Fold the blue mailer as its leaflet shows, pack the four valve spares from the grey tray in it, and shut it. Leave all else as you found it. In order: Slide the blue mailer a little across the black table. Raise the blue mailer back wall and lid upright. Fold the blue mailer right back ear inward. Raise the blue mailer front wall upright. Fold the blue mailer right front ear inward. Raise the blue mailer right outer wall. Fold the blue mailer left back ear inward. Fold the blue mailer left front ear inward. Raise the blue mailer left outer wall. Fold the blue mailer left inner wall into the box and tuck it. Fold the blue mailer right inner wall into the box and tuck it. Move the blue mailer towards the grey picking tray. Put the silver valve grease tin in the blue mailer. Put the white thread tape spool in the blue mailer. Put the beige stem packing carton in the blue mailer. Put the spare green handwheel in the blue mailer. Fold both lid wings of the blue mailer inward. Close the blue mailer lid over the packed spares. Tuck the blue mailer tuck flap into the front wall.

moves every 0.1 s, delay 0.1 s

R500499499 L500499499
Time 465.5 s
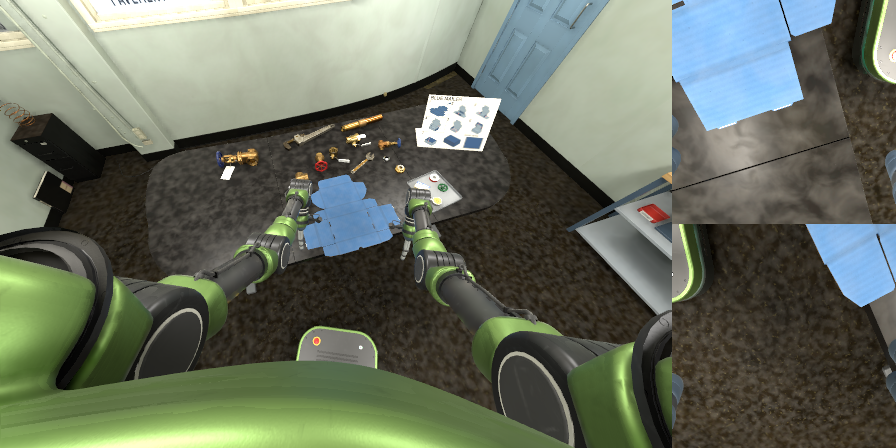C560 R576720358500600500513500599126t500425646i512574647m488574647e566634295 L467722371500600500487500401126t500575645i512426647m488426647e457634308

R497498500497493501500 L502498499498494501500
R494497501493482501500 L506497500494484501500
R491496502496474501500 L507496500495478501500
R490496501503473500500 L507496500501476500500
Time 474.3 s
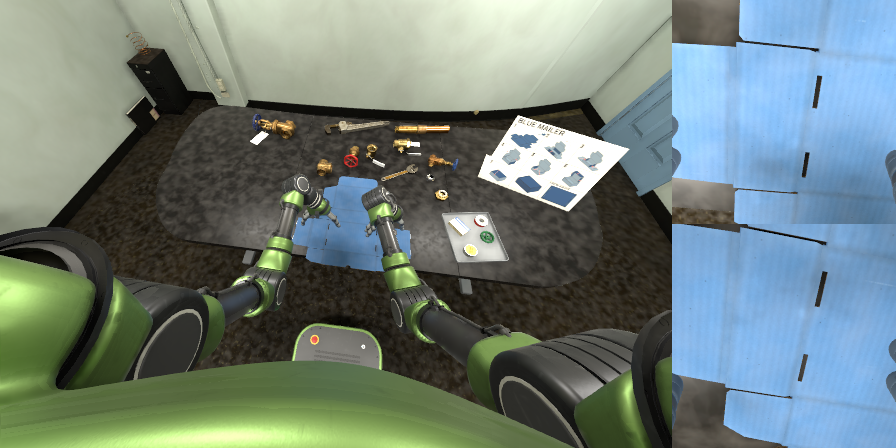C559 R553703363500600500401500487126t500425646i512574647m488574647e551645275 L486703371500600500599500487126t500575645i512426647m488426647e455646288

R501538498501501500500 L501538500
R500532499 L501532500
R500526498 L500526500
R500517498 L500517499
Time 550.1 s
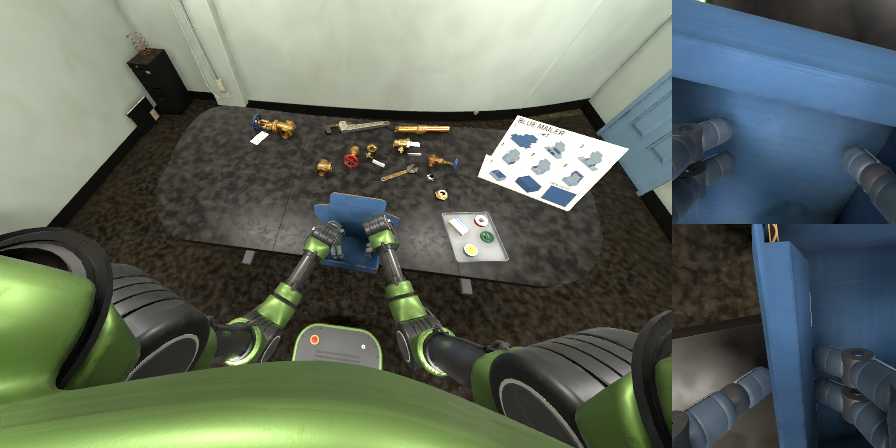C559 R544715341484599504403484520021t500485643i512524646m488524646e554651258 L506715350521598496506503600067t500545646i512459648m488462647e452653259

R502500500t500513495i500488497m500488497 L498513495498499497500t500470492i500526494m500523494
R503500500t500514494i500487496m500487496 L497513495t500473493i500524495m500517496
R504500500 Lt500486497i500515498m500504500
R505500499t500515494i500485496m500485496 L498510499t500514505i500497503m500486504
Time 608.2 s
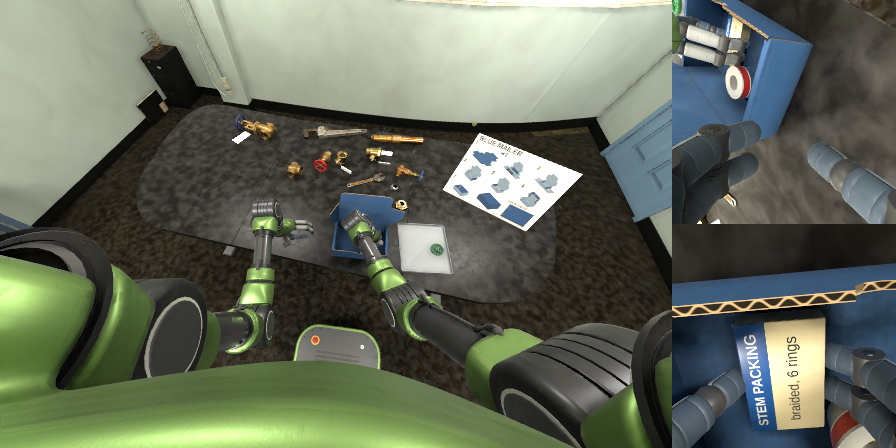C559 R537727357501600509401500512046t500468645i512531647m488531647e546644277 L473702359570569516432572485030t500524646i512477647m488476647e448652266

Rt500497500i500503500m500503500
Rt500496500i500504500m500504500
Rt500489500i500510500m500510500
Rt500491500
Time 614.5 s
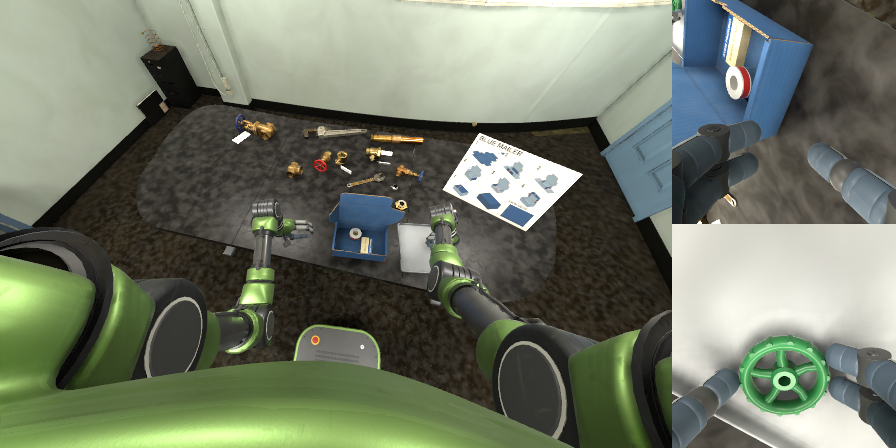C559 R616728353507600506436500577055t500462646i512533646m488536646e575637288 L473702359570569516432572485030t500524646i512477647m488476647e448652266

Rt500502500i500499500m500499501
Rt500507499i500496500m500496500
Rt500511498i500493499m500492499
Rt500512498i500492499m500492499
Rt500511498i500490499m500491499
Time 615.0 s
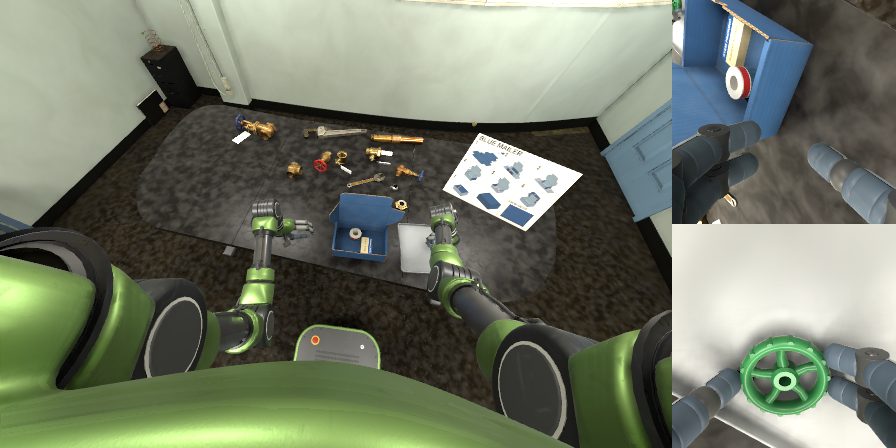C559 R616728353507600506436500577052t500465645i512533646m488535647e575637288 L473702359570569516432572485030t500524646i512477647m488476647e448652266

Rt500511498m500490498
hold
hold
hold
R500489499
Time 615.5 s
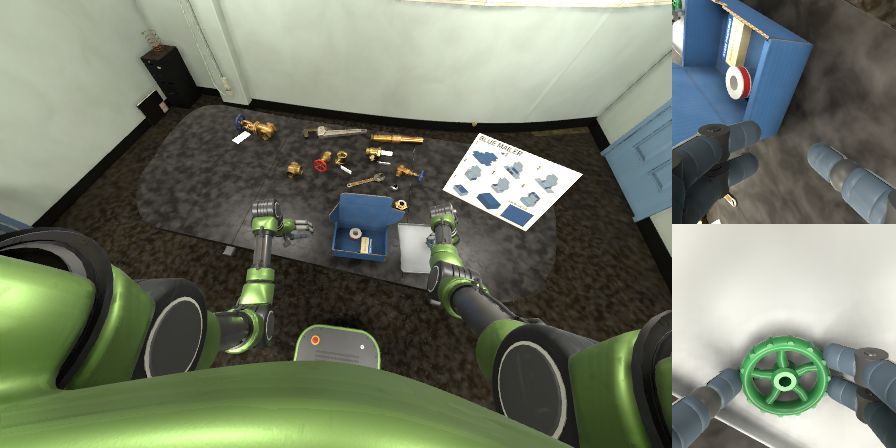C559 R616728353507600506436500577051t500465645i512532646m488534646e575637288 L473702359570569516432572485030t500524646i512477647m488476647e448652267

R500470499
R497454499500499500500
R492448498500497500500
R483453497500490500500
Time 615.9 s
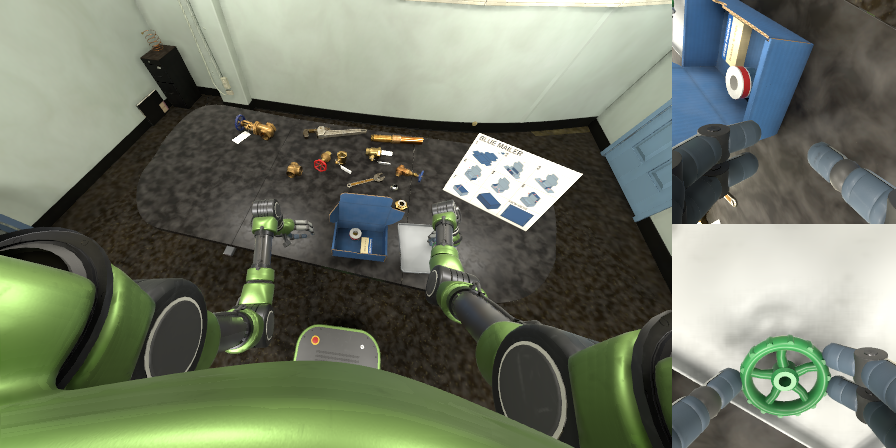C560 R615719353507600506435500576051t500465645i512532647m488534646e573641283 L472702359570569516432572485030t500524646i512477647m488476647e448652266

R472464496500480500500
R463475495500472500500
R457482494500467500500
R453486494500464500500
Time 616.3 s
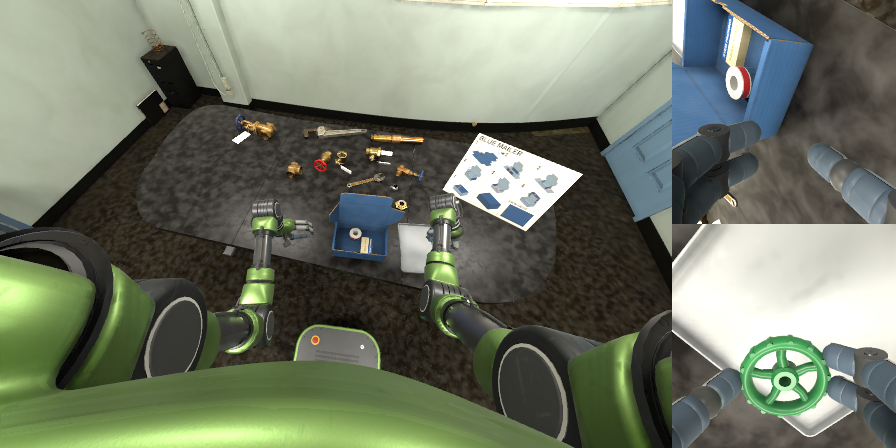C559 R607708352505600507420500560051t500465645i512532647m488534646e567646274 L473702359570569516432572485030t500524646i512477647m488476647e448652266

R449489494500463500500
R446491496500466500500
R443494499500472500500
R439496502500480500500
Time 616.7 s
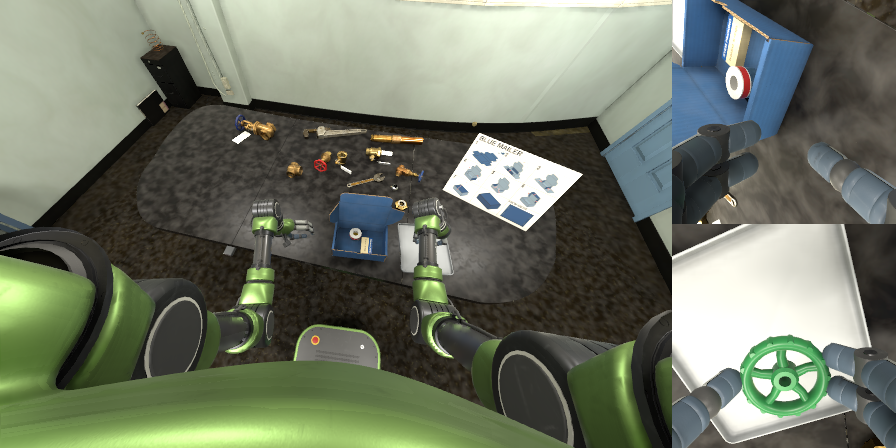C559 R590704351502600508403500526051t500465645i512532647m488534646e561649264 L473702359570569516432572485030t500524646i512477647m488476647e448652267

R435499504
R431501506
R428503507
R426504509
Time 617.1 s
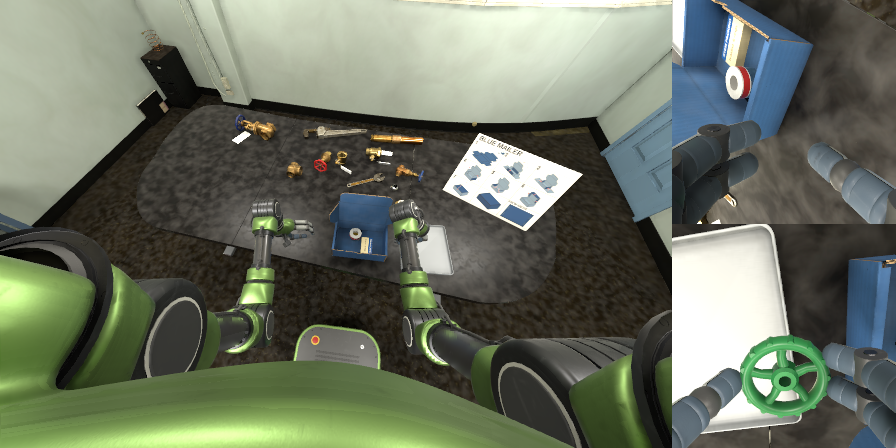C559 R570704353502600508401501513051t500465645i512532647m488534646e556649265 L473702359570569516432572485030t500524646i512477647m488476647e448652267

R425504509
R430507509
R439514507
R455525505
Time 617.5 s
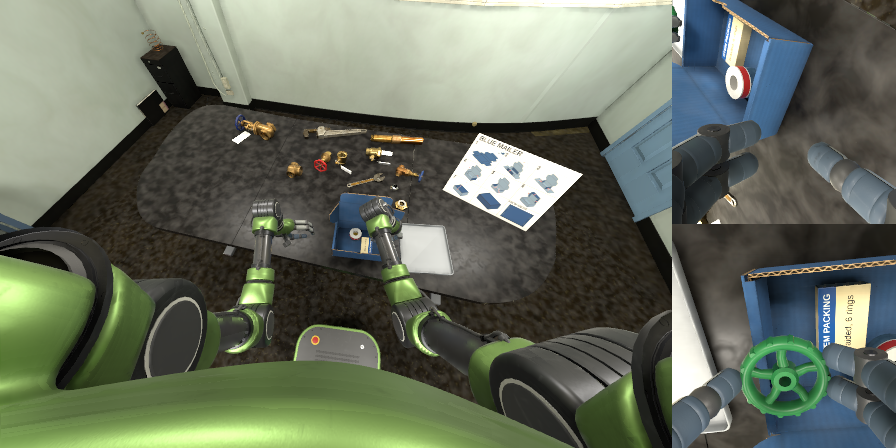C559 R547707356502600508401501513051t500465645i512532647m488534646e549647271 L473702359570569516432572485030t500524646i512477647m488476647e448652267

R472536503
R487540501
R496538499
R499528499
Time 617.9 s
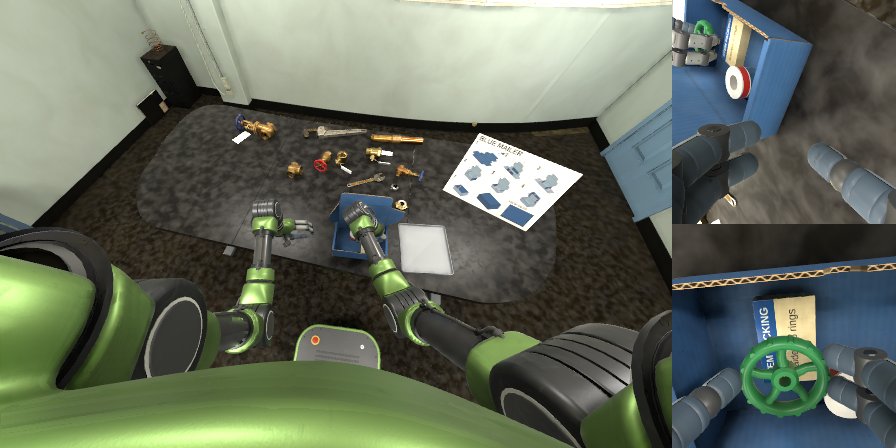C559 R537718357502600508401501513051t500465645i512532647m488534646e546645275 L473702359570569516432572485030t500524646i512477647m488476647e449652266

hold
hold
hold
hold
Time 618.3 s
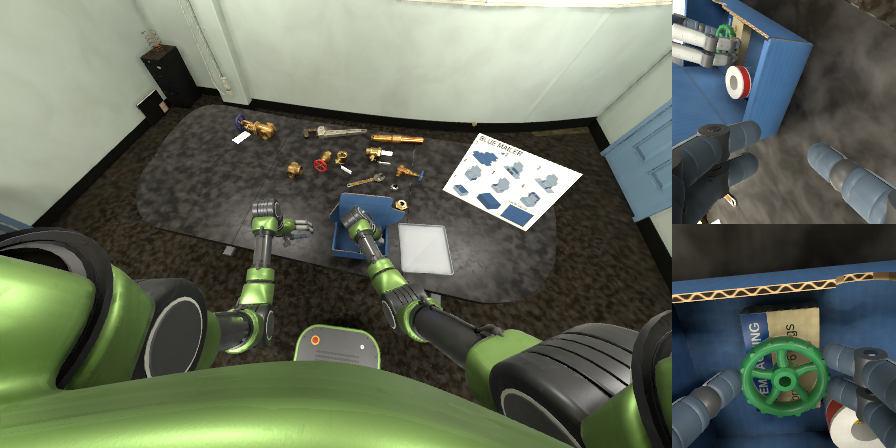C559 R537723357501600508401500513051t500465645i512532647m488534646e546644276 L473702359570569516432572485030t500524646i512477647m488476647e448652266

hold
Rt500505500i500495499m500496500 Lt500503500i500497500m500498500
Rt500501500i500499500m500499500
Rt500499500i500502500m500502500
Rt500498500i500503500m500503500
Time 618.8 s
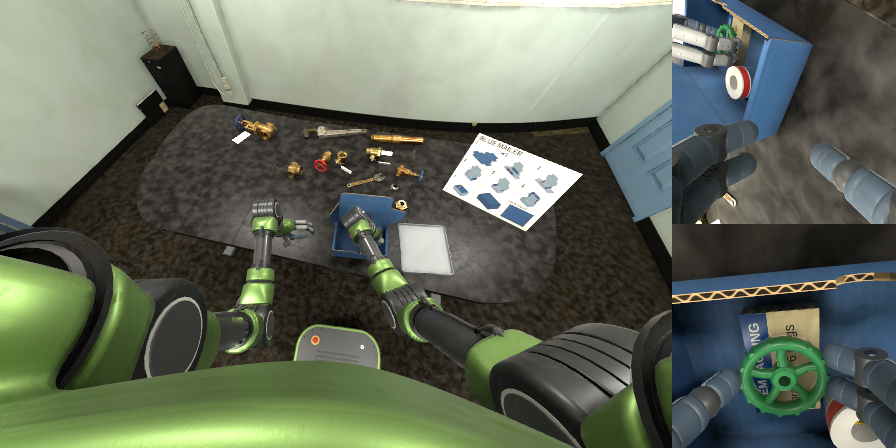C559 R537723357501600508401500513054t500464645i512533647m488535647e546644276 L473702359570569516432572485035t500527646i512475647m488475647e448652266

Rt500496500i500504500m500504500
Rt500493500i500508500m500506500
Rt500495500
hold
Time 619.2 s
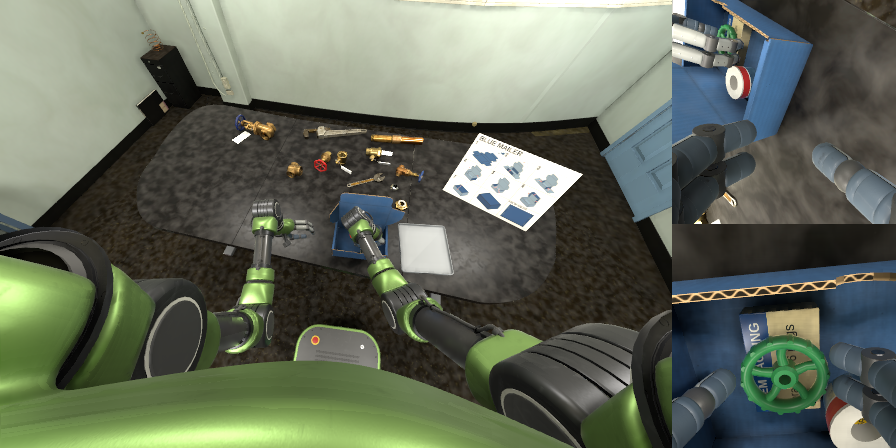C559 R537723357501600508401500513065t500458645i512540647m488541647e546645276 L473702359570569516432572485036t500527646i512474647m488475647e448652267

hold
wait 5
R500487499
R500464499
R502447499501501503500
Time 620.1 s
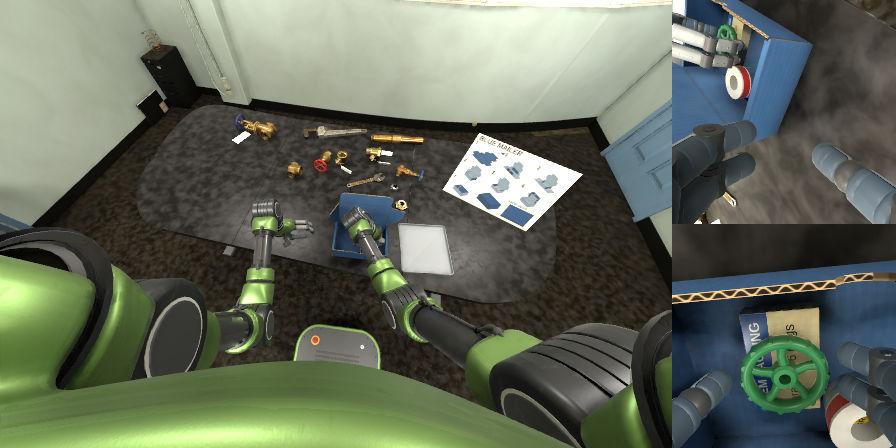C560 R537721357501600508401500513067t500457645i512542647m488542647e546645275 L473702359570569516432572485036t500527646i512474647m488475647e448652266

R505441499501503507500
R510447500500506514500
R515458501500510522500
R519467502500513529500 L513501498501500506500
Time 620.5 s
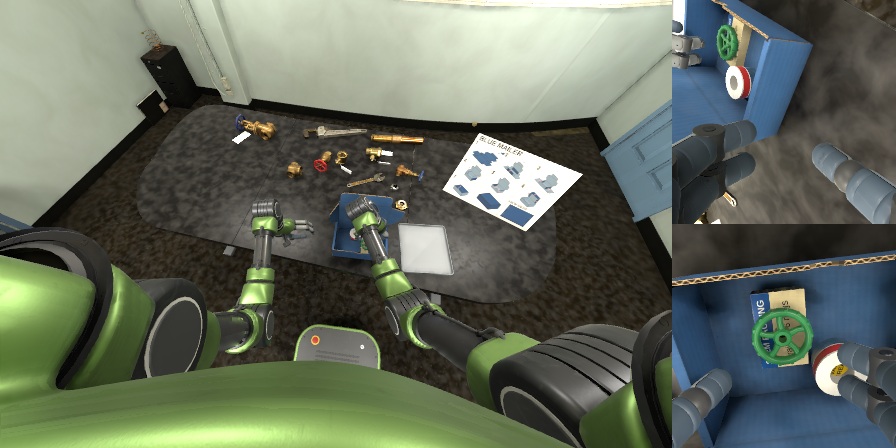C559 R539704358492599509402491517067t500457645i512542647m488542647e550647272 L473702359570569516432572485036t500527646i512474647m488475647e449652267

R521472503501514532500 L534502497505499516500
R522474502501515534500 L554504494508499525500
R522475502502515534500 L567504493510499530500
R522476502502515534500 L571505493511499532500
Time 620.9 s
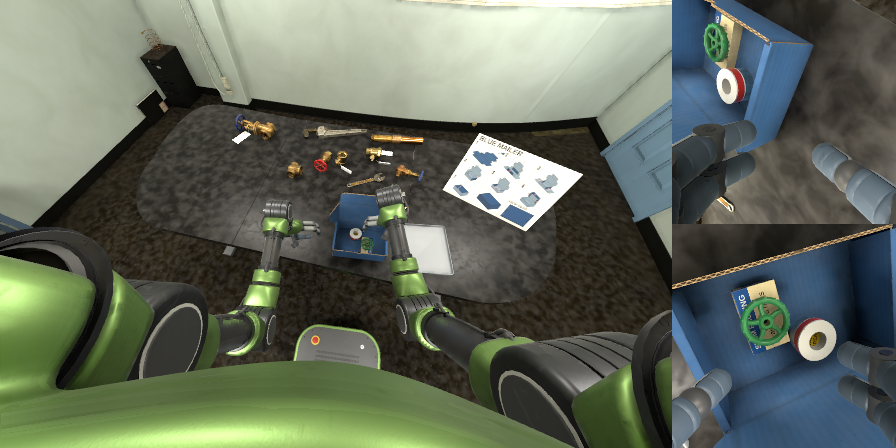C560 R543696359465593513412462529067t500457645i512542647m488542647e556647271 L481703359560578519423563487036t500527646i512474647m488475647e450652265

R522476502502515534500 L573505493511499533500
R521477503501515534500 L570508493511499533500
R520477503501515534500 L565513493511499532500
R520477502501515534500 L554522494507500527500
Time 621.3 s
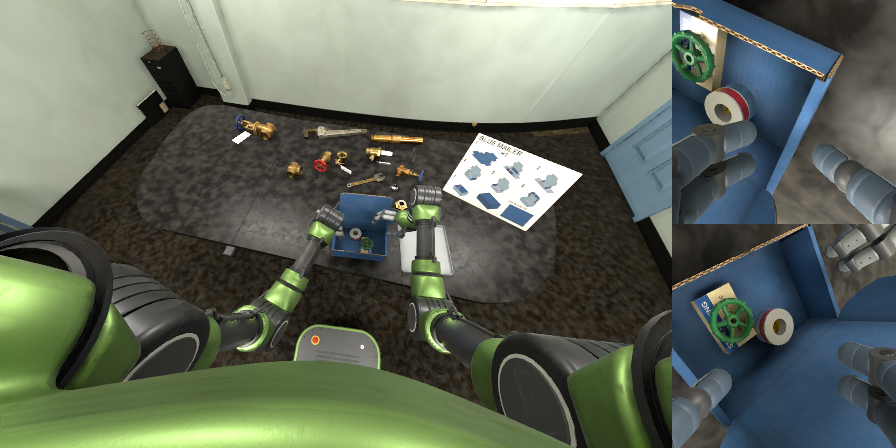C559 R550687360433570524442430542067t500457645i512542647m488542647e564648269 L504706357524592530404528491036t500527646i512474647m488475647e461650271

R520477502501515535500 L540533494501501517500
R517476504501514534500 L525542495495501509500
R513474508501514531500 L513548496492500504500
R506471515501511524500 L506546497492500501500
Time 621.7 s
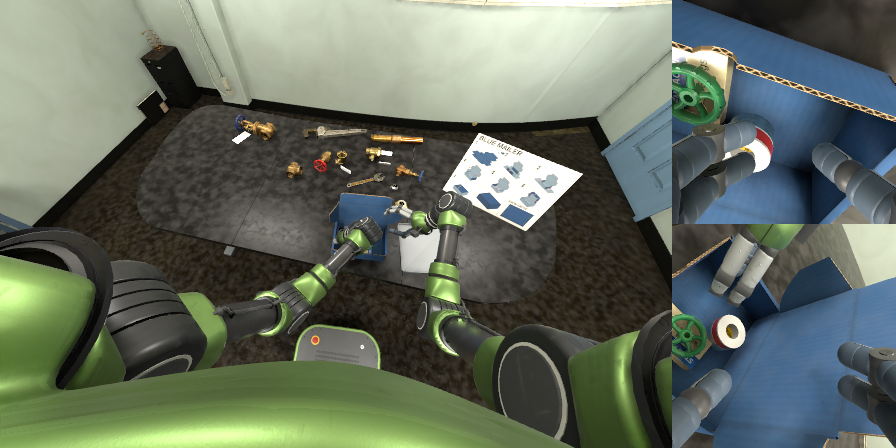C559 R555680362417541537479415548067t500457645i512542647m488542647e569648268 L516717356506595531401509492036t500527646i512474647m488475647e473646279

R498468523501507515500 L501540498
R492464531 L499529498
R487462536
R487467532
